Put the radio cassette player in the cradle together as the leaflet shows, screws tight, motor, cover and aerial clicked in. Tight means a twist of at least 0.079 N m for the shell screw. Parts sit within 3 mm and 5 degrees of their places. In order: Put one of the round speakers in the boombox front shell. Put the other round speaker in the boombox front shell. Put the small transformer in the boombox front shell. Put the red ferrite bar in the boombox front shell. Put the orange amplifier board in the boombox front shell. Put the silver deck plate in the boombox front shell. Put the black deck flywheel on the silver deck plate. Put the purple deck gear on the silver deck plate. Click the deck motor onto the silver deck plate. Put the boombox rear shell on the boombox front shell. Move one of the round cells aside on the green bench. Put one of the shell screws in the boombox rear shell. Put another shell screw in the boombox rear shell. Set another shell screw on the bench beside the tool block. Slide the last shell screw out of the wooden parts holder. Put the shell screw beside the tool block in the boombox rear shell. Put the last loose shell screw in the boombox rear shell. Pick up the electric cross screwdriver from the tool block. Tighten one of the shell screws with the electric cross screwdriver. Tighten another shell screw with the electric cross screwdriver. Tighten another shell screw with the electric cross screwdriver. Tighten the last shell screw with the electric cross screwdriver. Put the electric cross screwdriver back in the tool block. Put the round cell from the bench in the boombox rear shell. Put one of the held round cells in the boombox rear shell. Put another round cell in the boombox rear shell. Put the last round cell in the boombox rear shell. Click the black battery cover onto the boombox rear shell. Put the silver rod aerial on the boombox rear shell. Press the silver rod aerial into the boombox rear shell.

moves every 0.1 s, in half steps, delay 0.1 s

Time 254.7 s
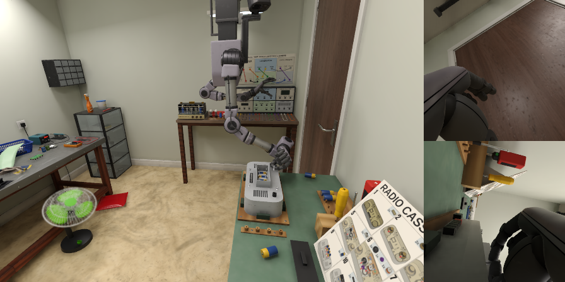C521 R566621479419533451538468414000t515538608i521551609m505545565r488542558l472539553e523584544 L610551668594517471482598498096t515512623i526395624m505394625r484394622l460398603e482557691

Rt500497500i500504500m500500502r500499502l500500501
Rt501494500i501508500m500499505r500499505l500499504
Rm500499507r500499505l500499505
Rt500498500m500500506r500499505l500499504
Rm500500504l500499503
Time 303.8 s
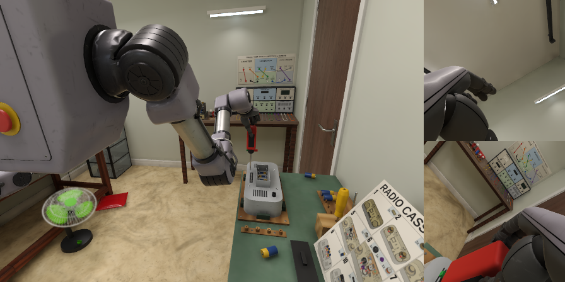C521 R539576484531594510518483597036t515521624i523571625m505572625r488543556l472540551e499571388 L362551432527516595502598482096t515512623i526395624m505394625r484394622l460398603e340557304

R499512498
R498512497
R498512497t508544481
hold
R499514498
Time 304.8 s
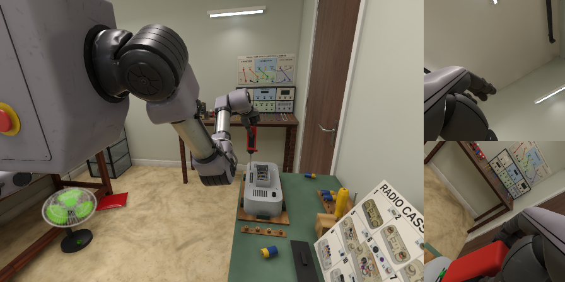C521 R539576484531594510518484597036t515521624i523571625m505572625r488543556l472540551e499571388 L362551432527516595502598482096t515512623i526395624m505394625r484394622l460398603e340557304

hold
hold
hold
Rt512545481
hold
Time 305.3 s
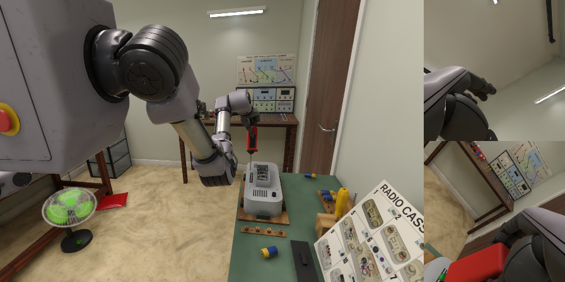C521 R539576484531594511516483597036t508519624i522568624m505572624r488543556l472540551e499571388 L362551432527516595502598482096t515512623i526395624m505394625r484394622l460398603e340557304

Rt518547480i499483495
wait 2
R500506497t519547480
R500502497497504502500
R500498497498498501500
R499496496498490501500
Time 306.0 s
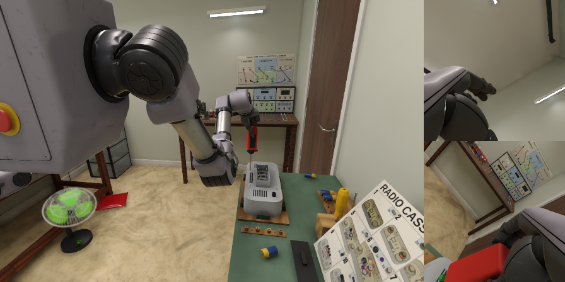C521 R539576484531594511515484598036t509519624i522568624m505572624r488543556l472540551e499571387 L362551432527516595502598482096t515512623i526395624m505394625r484394622l460398603e340557304

R499496496498484501500t518548479m499479493
R499494498500480503500
R499494498501478502500
R499496498501476502500
R497496500501480502500t511547479i499479493m499480492
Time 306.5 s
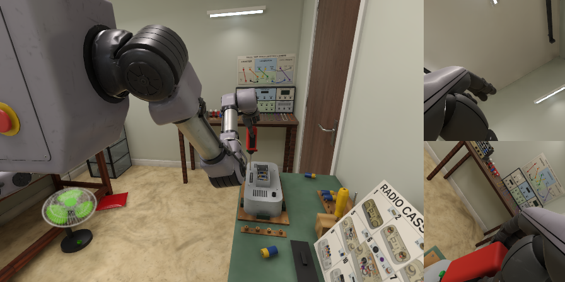C521 R539576484528595517494484599036t518519625i523570625m505571625r488543556l472540551e508570384 L362551432528517595502598482096t515512623i526395624m505394625r484394622l460398603e340557304

R498496501501484502500
R498494501501492502500t506546480
R501492502
R500490503
R500488503503502500500
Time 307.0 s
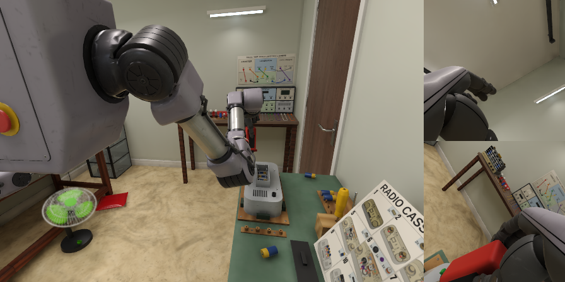C521 R539576484525595519483485597036t522520624i523571625m505570625r488543556l472540551e511568383 L362551432527517595502598482096t515512623i526395624m505394625r484394622l460398603e340557304

Rt503546480m499482493
hold
hold
R500494503t502546480
R500500503
R501500502501494502500
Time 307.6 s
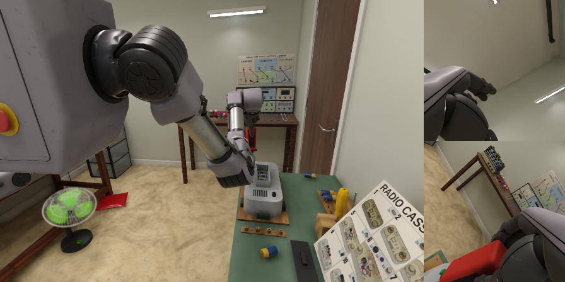C521 R539575484526595520484484597036t520520624i523571625m505570625r488543556l472540551e511568383 L362550432527517595502598482096t515512623i526395624m505394625r484394622l460398603e340557304

R500504497500486500500
R502502496500482500500t502545481
R502498499500486500500
R500496500500492500500
R500494500t501545480i499478493
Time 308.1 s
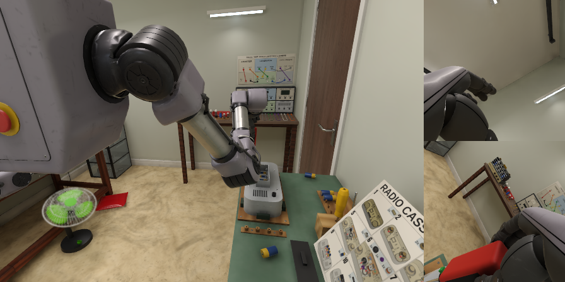C521 R539575484524595523473484595036t520520624i523571625m505571625r488543556l472540551e515567381 L362551432527517595502598482096t515512623i526395624m505394625r484394622l460398603e340557304

R500494500
R500492500
R500494500
hold
hold
R500486497
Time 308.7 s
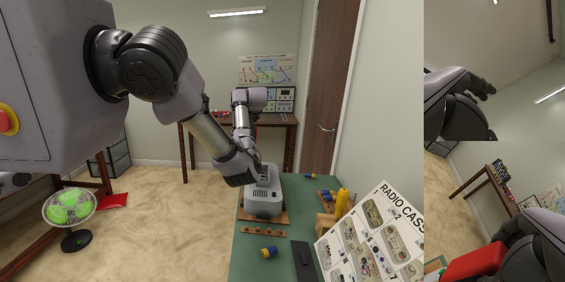C521 R539574484523595523472484595036t517520624i523571625m505571625r488543556l472540551e515567381 L362551432527517595502598482096t515512623i526395624m505394625r484394622l460398603e340557304

R499474493
R498476481500510500500t502545481i499478493m500480492
R492486468498522501500
R488492453498532501500
R488490443500536500500
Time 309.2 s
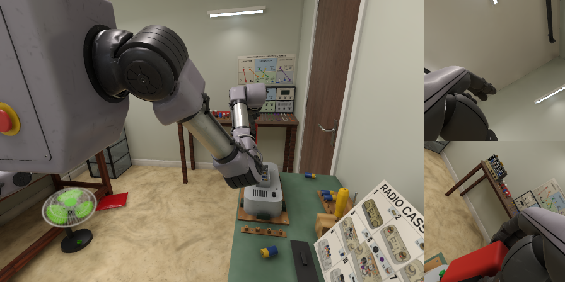C521 R538570478525595520483484597036t514520624i523571625m505572625r488543556l472540551e514569378 L362551432527517595502598482096t515512623i526395624m505394625r484394622l460398603e340557304

R489490437500538500500
R487492436500540500500
R487492439500540500500
R488490440500538500500
R490490439499538498500
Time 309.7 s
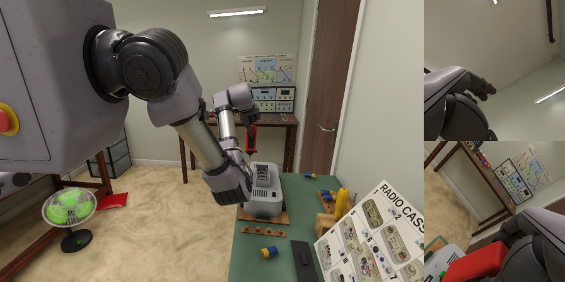C521 R535568462530595511518483597036t514520624i523571625m505572625r488543556l472540551e504576370 L362551432527517595502598482096t515512623i526395624m505394625r484394622l460398603e340557304

R490492442497536500500
R490498452497532500500t507544481i499478493m500478491
R494502467497522500500
R496510482499512498500
R499516493
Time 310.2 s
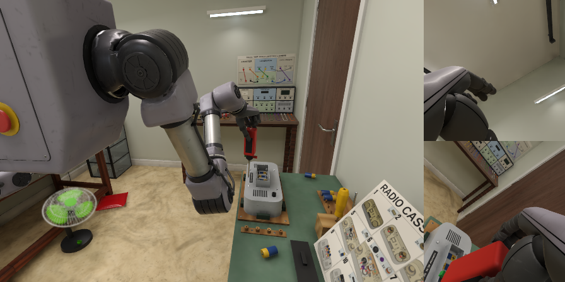C521 R532567450532595502542484589036t515520624i523571625m505572625r488543556l472540551e495580369 L362551432527517595502598482096t515512623i526395624m505394625r484394622l460398603e340557304

R500514500
hold
hold
R500498500
hold
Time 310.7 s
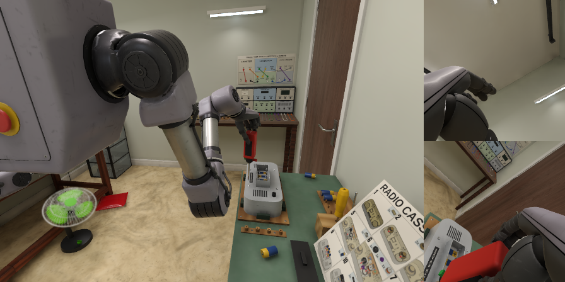C521 R532570449533595501543484589036t515520624i523571625m505572625r488543556l472540551e493580367 L362551432527517595502598482096t515512623i526395624m505394625r484394622l460398603e340557304

hold
R498506501499500498500
R497514500498500497500
R497516500
R498512501
R500506500
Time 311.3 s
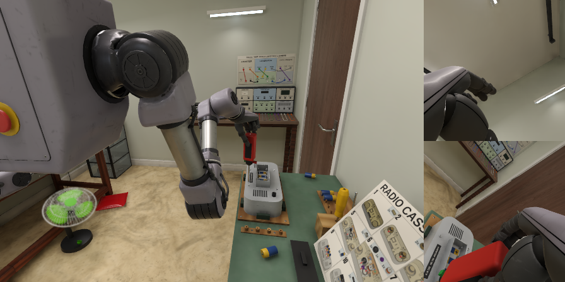C521 R532573449534594500543484589036t515520624i523571625m505572625r488543556l472540551e491581366 L362551432527517595502598482096t515512623i526395624m505394625r484394622l460398603e340557304

R500504500
R500502500
R500504500
R500506500
R500508500
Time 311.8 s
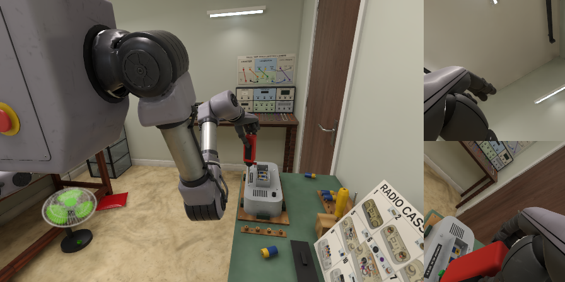C521 R532574449534594501543484589036t515520624i523571625m505572625r488543556l472540551e491581366 L362551432527517595502598482096t515512623i526395624m505394625r484394622l460398603e340557304

R500510500500500500500
R499510498
hold
R499512498
hold
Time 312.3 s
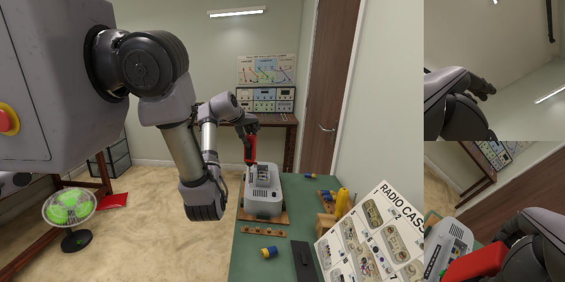C521 R532574449535594501543483589036t515520624i523571625m505572625r488543556l472540551e490582365 L362551432527516595502598482096t515512623i526395624m505394625r484394622l460398603e340557304

hold
hold
hold
hold
hold
